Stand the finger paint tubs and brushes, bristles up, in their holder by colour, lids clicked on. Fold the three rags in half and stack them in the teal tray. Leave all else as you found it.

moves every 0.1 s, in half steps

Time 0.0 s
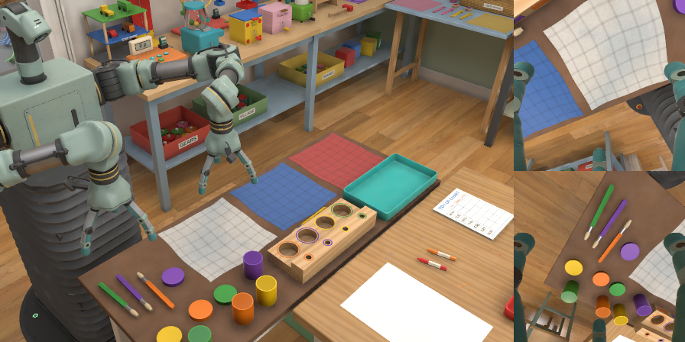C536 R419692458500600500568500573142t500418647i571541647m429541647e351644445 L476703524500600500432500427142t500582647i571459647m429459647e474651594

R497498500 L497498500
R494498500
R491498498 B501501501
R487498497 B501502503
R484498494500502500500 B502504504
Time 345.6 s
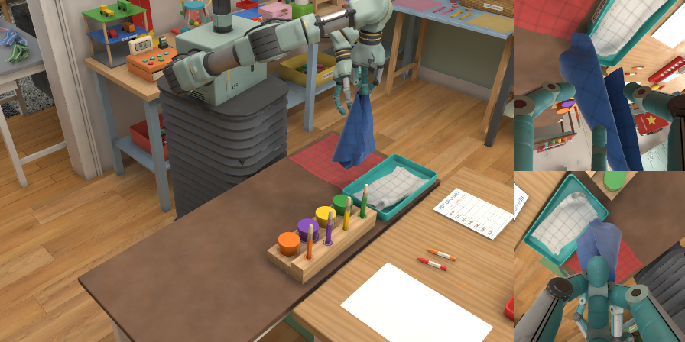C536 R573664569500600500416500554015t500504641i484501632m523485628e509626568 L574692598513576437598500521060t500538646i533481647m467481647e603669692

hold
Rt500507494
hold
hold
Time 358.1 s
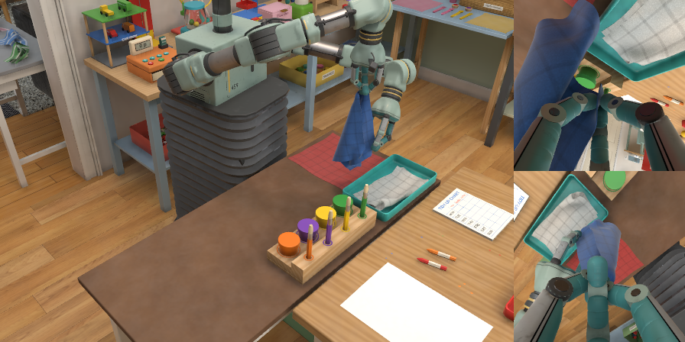C536 R574664569500600500416500554015t500504640i484500632m523485627e509626568 L587710571465576446582553522003t500510647i508495648m492496648e598685670

Lt500494499i493504498m507504498
Lt500493499i496502498m508504498
Lt500495497i491505495m509504495
Lt500489494i484510491m516508491
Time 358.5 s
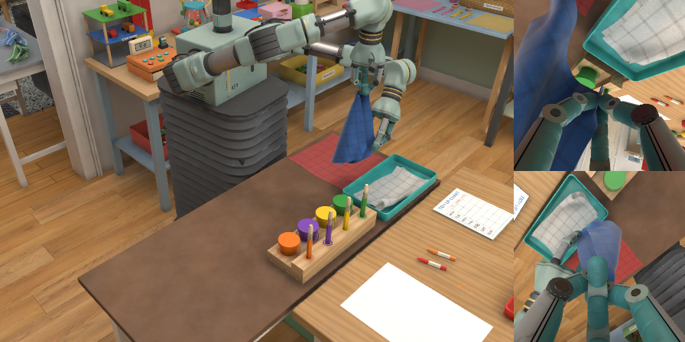C536 R574664569500600500416500554015t500504640i484501632m523485627e509626568 L587710571465576446582553522001t500507648i509495649m493497649e598685670

Lt500485491i477513485m521511485
Lt500483491i476513485m522511485
Li477513485
Lt500484491
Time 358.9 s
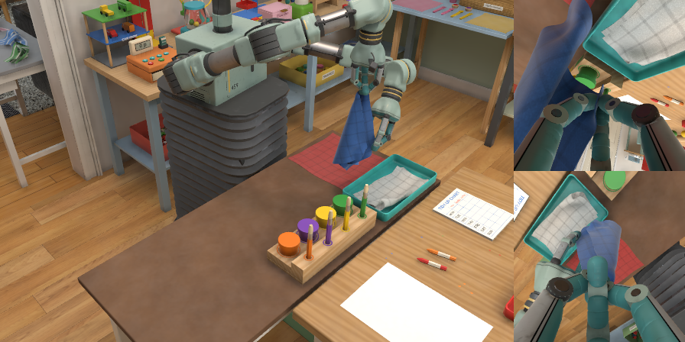C536 R574664569500600500416500554015t500504640i484501632m523485627e509626568 L587710571465576446582553522000t500507648i508495649m494499648e598685670

hold
hold
hold
hold
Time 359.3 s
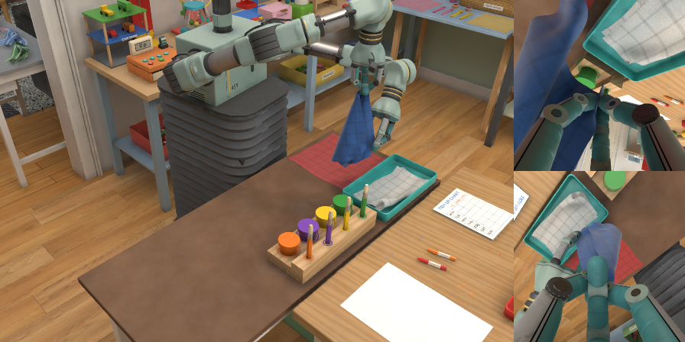C536 R574664569500600500416500554015t500504640i484501632m523485627e509626568 L587710571465576446582553522000t500507648i508495649m494499648e598685670

hold
hold
hold
hold
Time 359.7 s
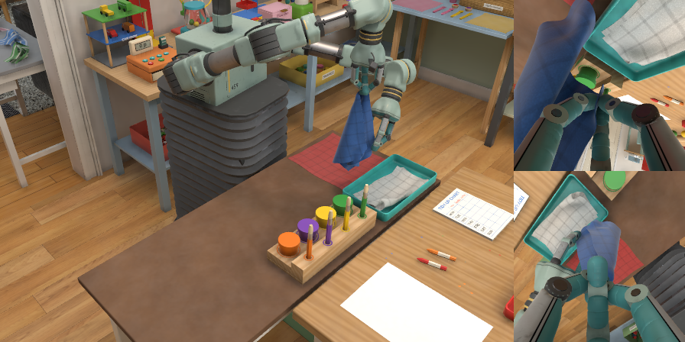C536 R574664569500600500416500554015t500504640i484500632m523485627e509626568 L587710571465576446582553522000t500507648i508495649m494499648e598685670

hold
hold
hold
hold
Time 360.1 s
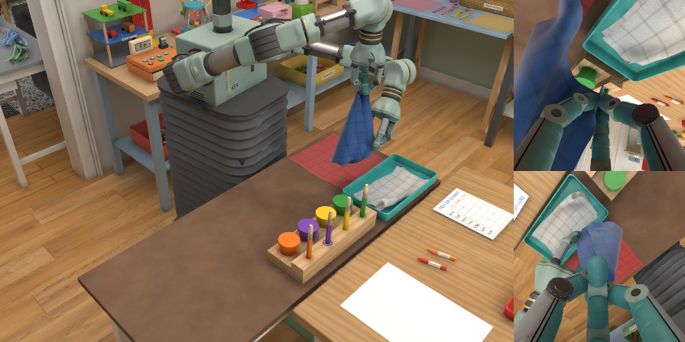C536 R574664569500600500416500554015t500504640i484500632m523485627e509626568 L587710571465576446582553522000t500507648i508495649m494499648e598685670

hold
hold
hold
hold
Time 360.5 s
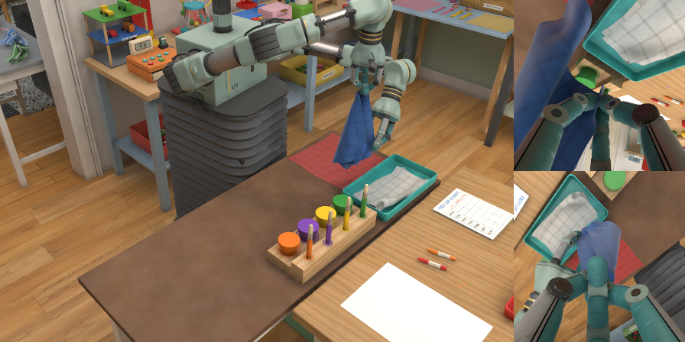C536 R574664569500600500416500554015t500504640i484501632m523485627e509626568 L587710571465576446582553522000t500507648i508495649m494499648e598685670

hold
hold
hold
hold
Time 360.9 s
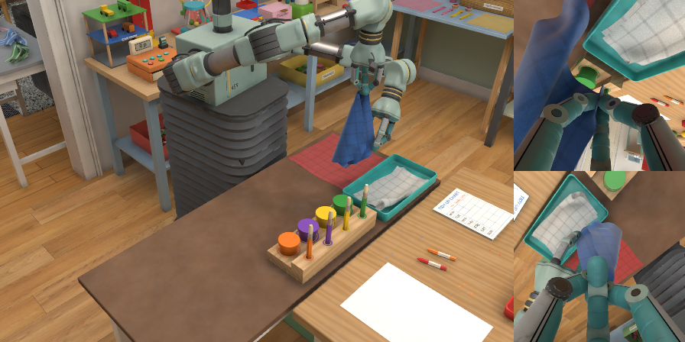C536 R574664569500600500416500554015t500504640i484501632m523485627e509626568 L587710571465576446582553522000t500507648i508495649m494499648e598685670

hold
hold
hold
hold
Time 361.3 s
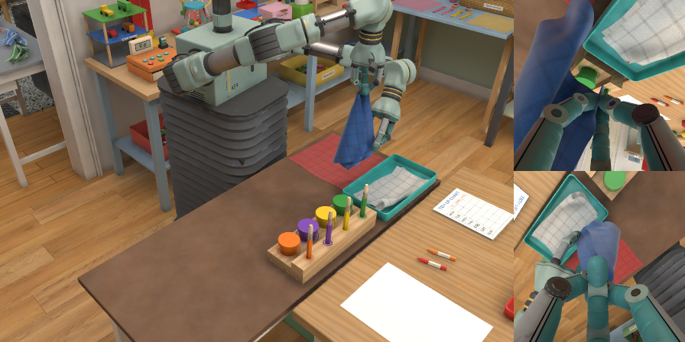C536 R574664569500600500416500554015t500503640i484500632m523485627e509626568 L587710571465576446582553522000t500507648i508495649m494499648e598685670

hold
hold
hold
hold
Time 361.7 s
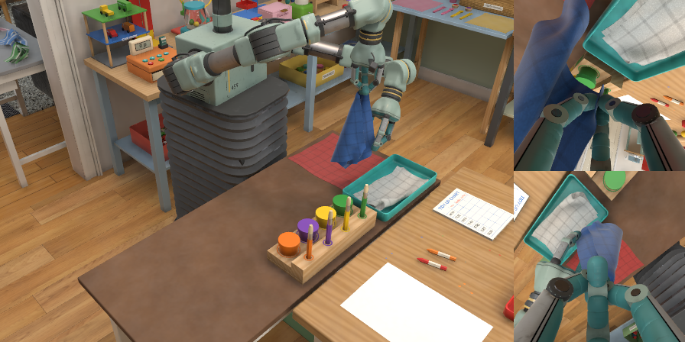C536 R574664569500600500416500554015t500504640i484500632m523485627e509626568 L587710571465576446582553522000t500507648i508495649m494499648e598685670

hold
hold
hold
hold
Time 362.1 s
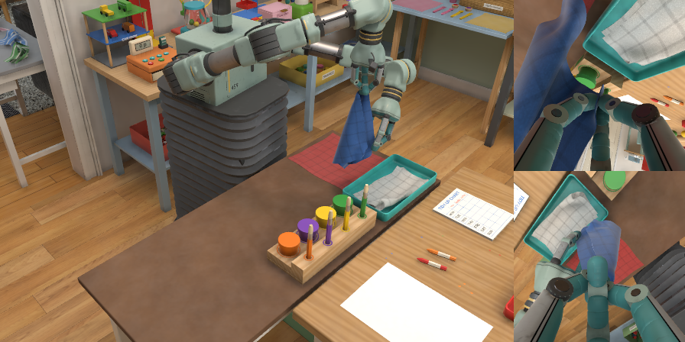C536 R574664569500600500416500554015t500504640i484500632m523485627e509626568 L587710571465576446582553522000t500507648i508495649m494499648e598685670

hold
hold
hold
hold
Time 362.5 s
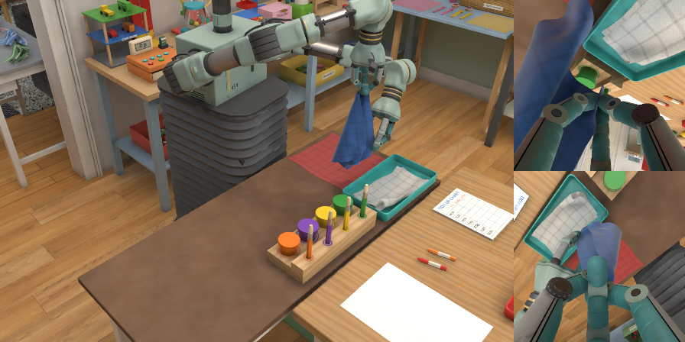C536 R574664569500600500416500554015t500504640i484500632m523485627e509626568 L587710571465576446582553522000t500507648i508495649m494499648e598685670

hold
hold
hold
hold
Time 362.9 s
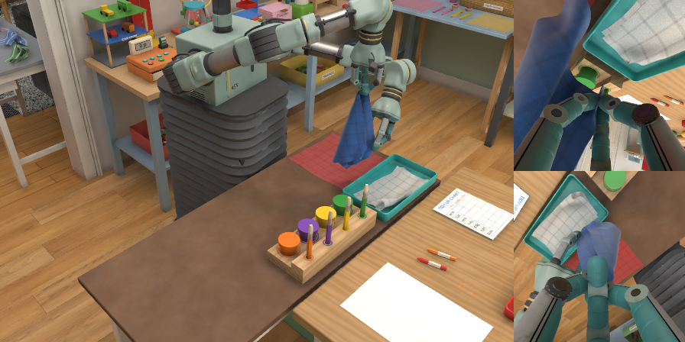C536 R574664569500600500416500554015t500504640i484500632m523485627e509626568 L587710571465576446582553522000t500507648i508495649m494499648e598685670

hold
hold
hold
hold
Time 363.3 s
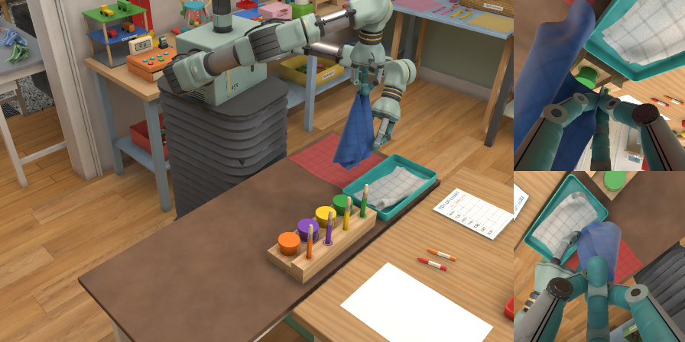C536 R574664569500600500416500554015t500504640i484500632m523485627e509626568 L587710571465576446582553522000t500507648i508495649m494499648e598685670

R506502500500496500500 L511492509501500498500
R506502500500492500500 L518482519505502497500
R507504498500488500500 L528470529508502494500
R506504500500484500500 L532464536511502494500
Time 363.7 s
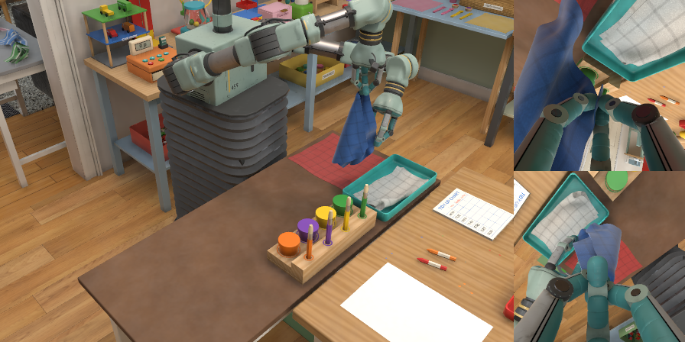C536 R574664569500600500413500550015t500504640i484500632m523485627e509626568 L590707574467579448584550522000t500507648i508495649m494499648e599682671

R507506498500482500500 L535460539511502494500
R507506501500480500500 L537458540512502492500
R508506499500482500500 L537460537512502492500
R508506499500482500500 L538460538512502492500
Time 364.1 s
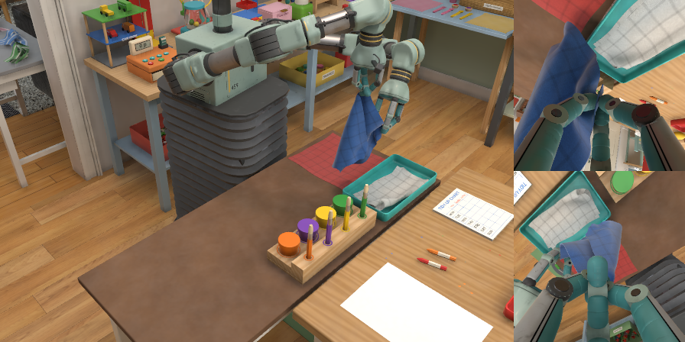C536 R574665569500600500408500540015t500504640i484500632m523485627e509627568 L596700581470584454586545525000t500507648i508495649m494499648e600673674

R507506498500482500500 L535460539512502492500
R507506498499480502500 L534460537512504492500
R507508498499480502500 L532460536512504492500
R507512501500480500500 L529462533512504492500
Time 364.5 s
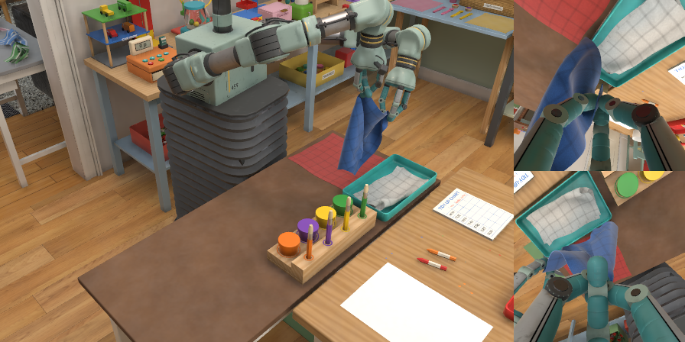C536 R574666569500600499404500529015t500504640i484500632m523485627e510627568 L601693588473588461588539526000t500507648i508495649m494499648e600665675

R507516501502478501500 L528464529512502492500
R507520501502478501500 L523466525514502491500
R508520499500476500500 L521466524512502489500
R510522501500478500500 L520466526512504489500
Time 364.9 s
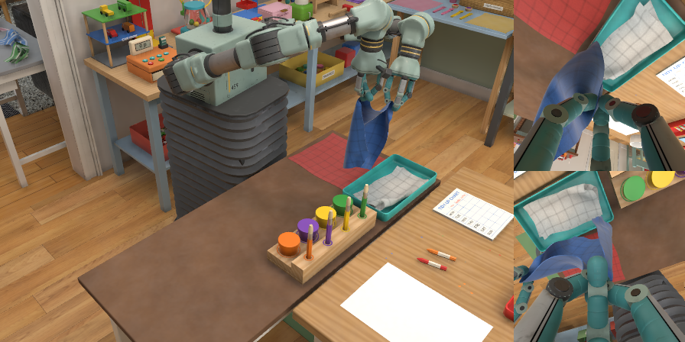C536 R575669569500600500401500516015t500504640i484500632m523485627e510628567 L605687592478592467591532527000t500507648i508495649m494499648e600657676

R510522501500476500500 L520466526512504489500
R510522501500478500500 L520466526512504489500
R508524499500476500500 L520468523511504491500
R508524499500478500500 L520472523511504491500
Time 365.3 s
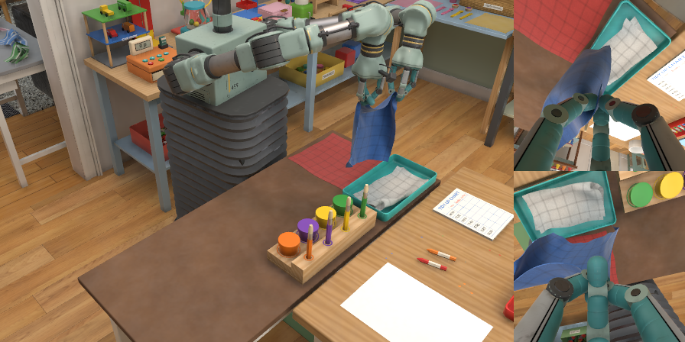C536 R576673569500600500400500502015t500504640i484500632m523485627e510630565 L608681597483595474593524527000t500507648i508495649m494499648e598649676

R507528501498476499500 L517478520512504489500
R510530501497478497500 L515486516512504486500
R508534499495478496500 L512496513510504485500
R508536499494480495500 L511504509510504485500
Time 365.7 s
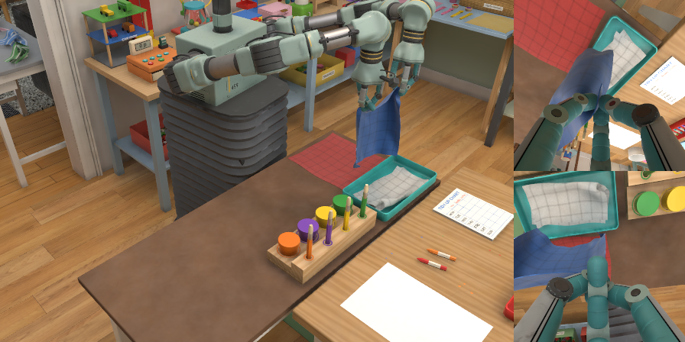C536 R576678569502600498401502489015t500504640i484500632m523485627e510633563 L610678600490598481595515526000t500507648i508495649m494499648e597644675

R508538499491480495500 L509508508509506487500
R507536501493480496500e486524467 L508510507508506488500
R508530499494484495500 L508510507506504490500
R507524501495488496500 L506508505505504491500
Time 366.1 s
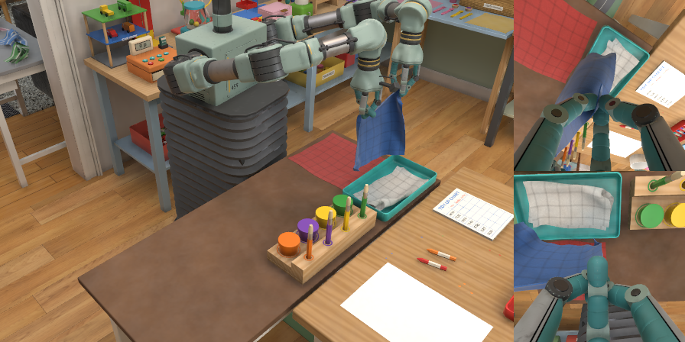C536 R577683569505600495402503479015t500504640i484500632m523485627e509637559 L611679601496599485597508524000t500507648i508495649m494499648e596642675

hold
L504502501
R506502500500498500500
hold
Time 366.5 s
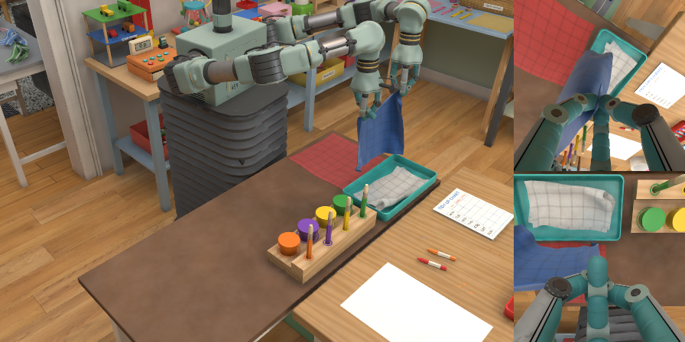C536 R578685569506600493403504476015t500504640i484500632m523485627e509638558 L611680602498599486597505523000t500507648i508495649m494499648e596642675

R504502498
hold
hold
hold
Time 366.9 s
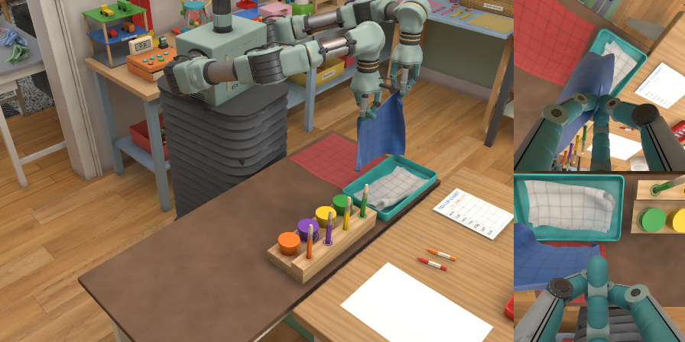C536 R577685569506600494403505475016t500504639i484500632m523485627e509638558 L611680601498599486597505523000t500507648i508495649m494499648e596642675

hold
hold
hold
hold
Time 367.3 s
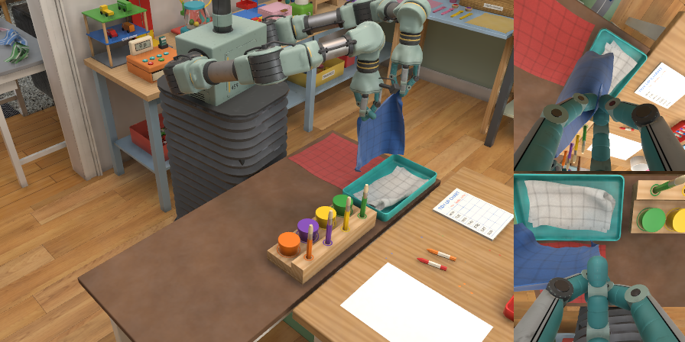C536 R577685569506600494403505475016t500504640i484500632m523485627e509638558 L611680601498599486597505523000t500507648i508495649m494499648e596642675

hold
hold
R504502501500502500500
R506502500500506500500
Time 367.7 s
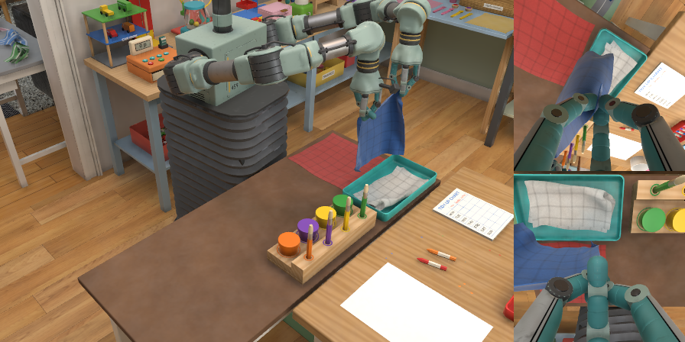C536 R577685569506600494403505476015t500504640i484500632m523485627e509638558 L611680601498599486597505523000t500507648i508495649m494499648e596642675

R506502500500512500500
R505502497503518500500 L506502500
R505502497503524500500 L507504498
R505502497501532498500
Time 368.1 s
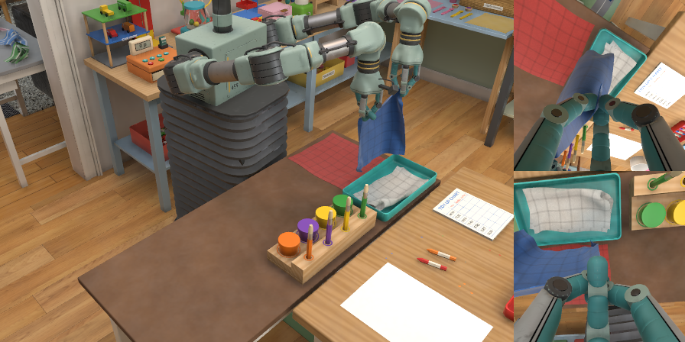C536 R578685568506600494401505487015t500504640i484500632m523485627e509638558 L612680601498599486597505523000t500507648i508495649m494499648e596642675

R507502498501536498500 L507504495
R507502498501540498500
R508502497503540497500 L508504497
R508502497503542497500
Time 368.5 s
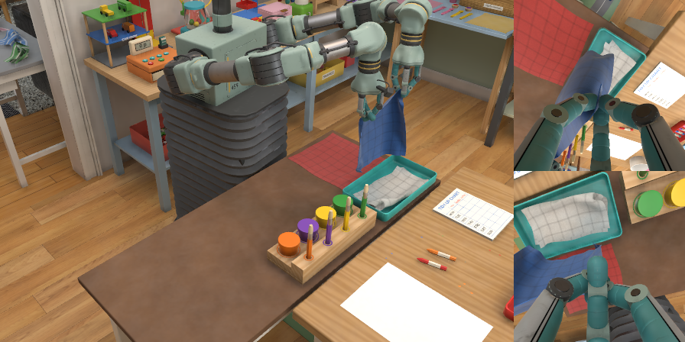C536 R578685568506600494401507510016t500504639i484500632m523485627e509639559 L612680601498599486597505523000t500507648i508495649m494499648e596642674

R508502497503542497500 L508504497
R507502495503542497500 L507504495
R507502495501542498500 L507504495
R507504495501540498500 L507504495
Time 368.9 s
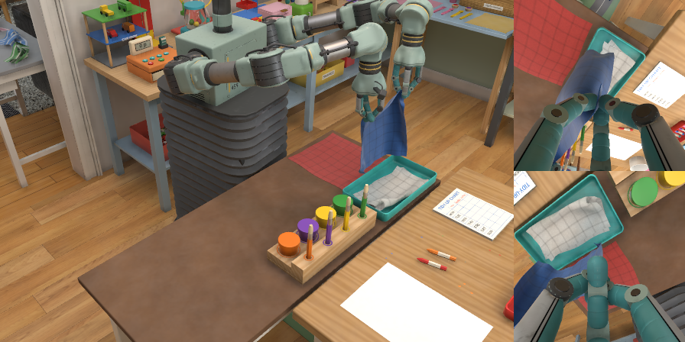C536 R579685567506600494406508532016t500504640i484500632m523485627e510640558 L613680600498599486597505523000t500507648i508495649m494499648e596642673

R508504497501540498500 L508504497
R508504497503540497500
R508502497504542498500 L507504498
R507502495504542498500 L507504498
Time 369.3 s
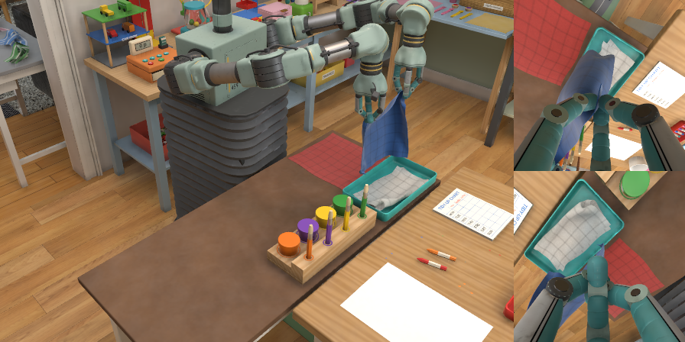C536 R579685567506600494416509554016t500504640i484500632m523485627e510640559 L614681600498599486597505523000t500507648i508495649m494499648e596642673

R507502495503542497500 L508504497
R508502497501542498500 L508504497
R510502495501542498500 L507502495
R508502497501540498500 L507502495
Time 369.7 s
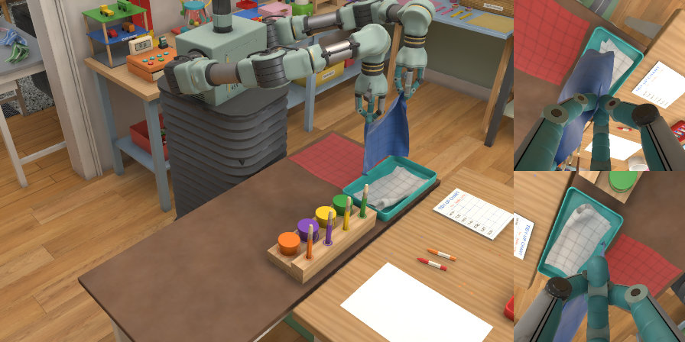C536 R580685566506600494435509575015t500504640i484500632m523485627e511641559 L614681599498599486597505523000t500507648i508495649m494499648e595642672

R507502495503540497500
R507502495503540497500 L507504498
R507502495503542497500 L505504497
R508502497503542497500 L508504497
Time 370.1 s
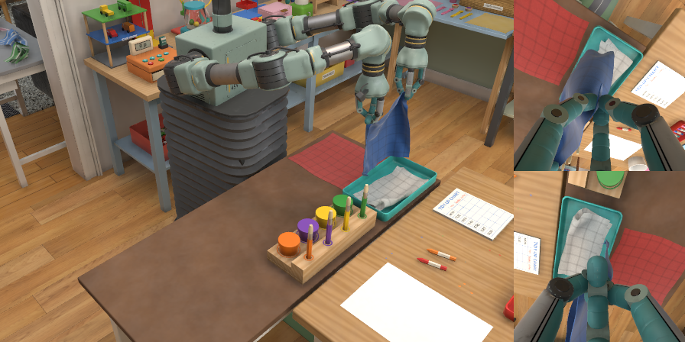C536 R581686565506600494455509589016t500504639i484500632m523485627e511642559 L615681598498599486597505523000t500507648i508495649m494499648e595642671

R508502497503542497500 L508502497
R508502497503542497500 L508502497
R507502495503540500500e495510490 L507502495
R507502495503540500500e499512492
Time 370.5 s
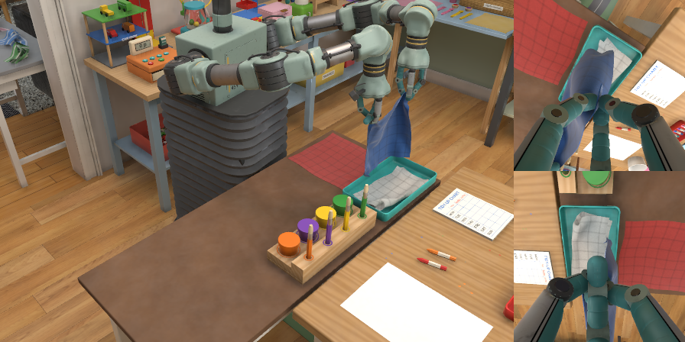C536 R581686564506600494478507597016t500504640i484500632m523485627e512643560 L616681598498599486597505523000t500507648i508495649m494499648e595642670

R507502495501538498500e496510489 L507504498
R508502497501536498500 L507504498
R507502498501532498500 L507504498
R507502498501528498500 L505502497
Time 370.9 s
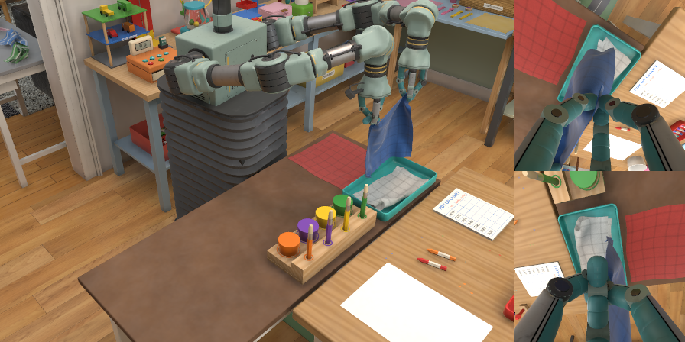C536 R582686564506600494499506600016t500504640i484500632m523485627e513644560 L616681597498599486597505523000t500507648i508495649m494499648e595642669

R507502498501524498500
R507502498501518498500 L504502498
R505502497501514498500 L506502500
hold
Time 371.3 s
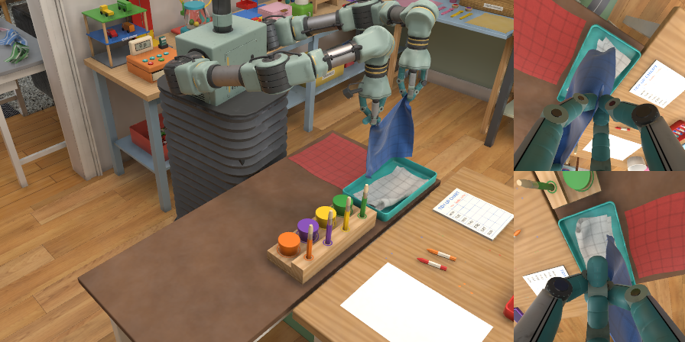C536 R582686564506600494510506599015t500504640i484500632m523485627e513645560 L616681597498599486597505523000t500507648i508495649m494499648e595642669

hold
hold
hold
hold
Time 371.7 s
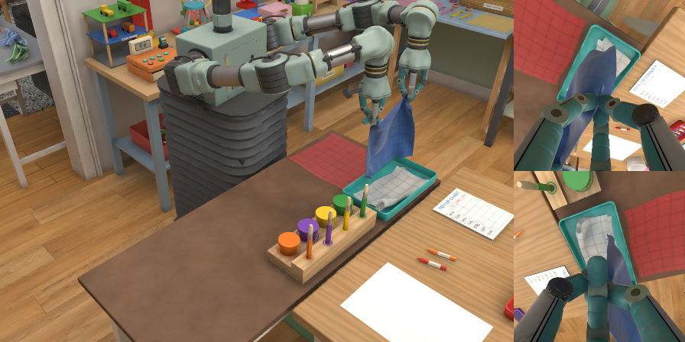C536 R582686563506600494511506599016t500504640i484500632m523485627e513645560 L617681597498599486597505523000t500507648i508495649m494499648e594642669

hold
hold
hold
hold
hold
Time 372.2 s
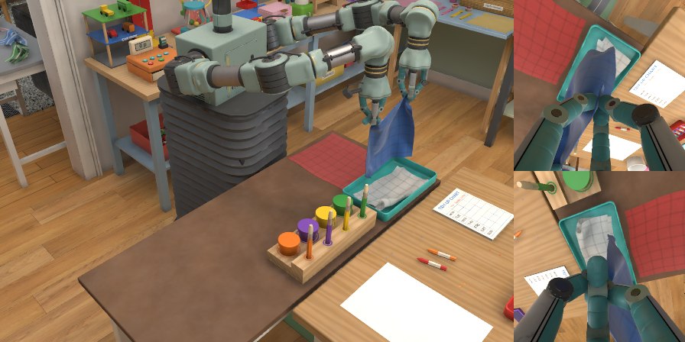C536 R582686563506600494511506599016t500505640i484500632m523485627e513645560 L617681597498599486597505523000t500507648i508495649m494499648e594642669

hold
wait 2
R514502491497500497500 L512504489497500497500
R523502480494500495500 L521506479492500493500
R533504468489500491500 L530506465488500489500
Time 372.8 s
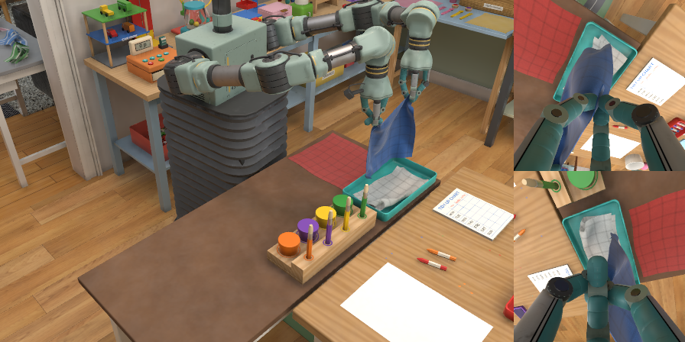C536 R583686562508599492511507599016t500504640i484500632m523485627e513645561 L618682596500599485597504523000t500507648i508495649m494499648e594643668

R537506461486500488500 L534506461486500488500
R540506458485500487500 L538506459486500485500
R541506456486500485500 L540508458486500485500
R541506456486500485500 L541508456486500485500
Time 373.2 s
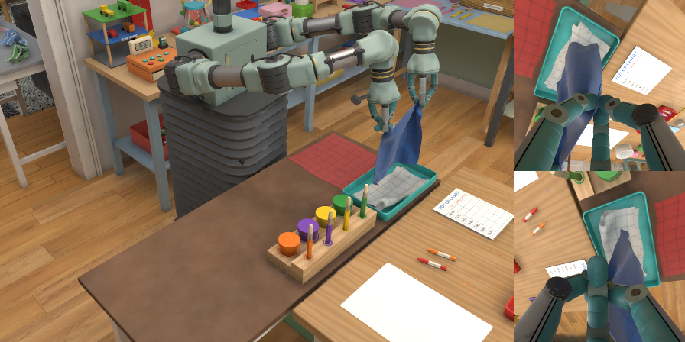C536 R590687554516597484512515598015t500504640i484500632m523485627e515646562 L624683587508597476597497523000t500507648i508495649m494499648e594645664

R541506456486500485500 L541508456485500487500
R541506456485500487500 L541506456485500487500
R542506455483500486500 L540506458485500487500
R542506457485500487500 L540508458485498487500
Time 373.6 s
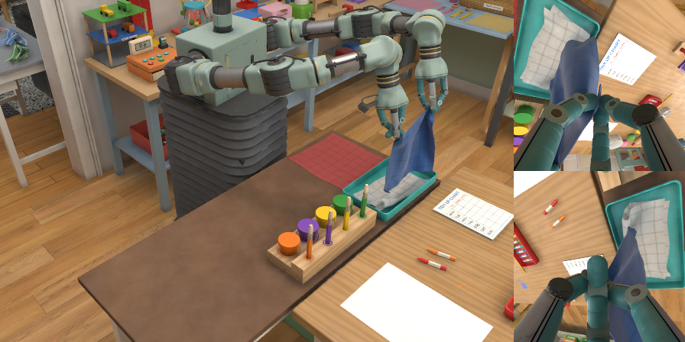C536 R596687547523595477513521597016t500505639i484500632m523485627e516648563 L630683581515594469597492523000t500507648i508495649m494499648e593648660

R538506459485500487500 L537508461485498487500
R535504466488500489500 L532506464488500487500
R526504473489500491500 L526506473491500489500
R520502483 L517504483
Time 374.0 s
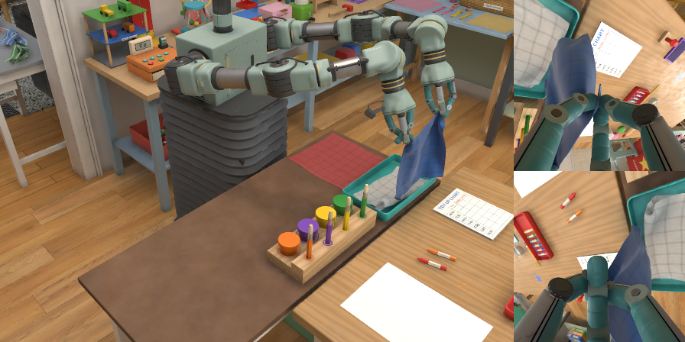C536 R601688540529590469514528595016t500505639i484500632m523485627e518650565 L636684574522590462596487524000t500507648i508495649m494499648e592650656

hold
hold
hold
hold
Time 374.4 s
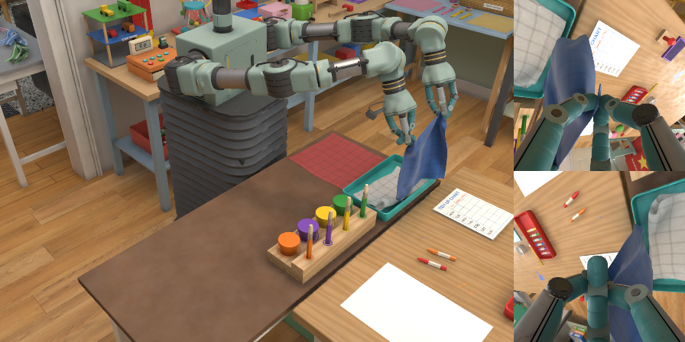C536 R602688540530590468515529595016t500504640i484500632m523485627e518651565 L637684573523589461596486524000t500507648i508495649m494499648e591650656

hold
hold
hold
hold
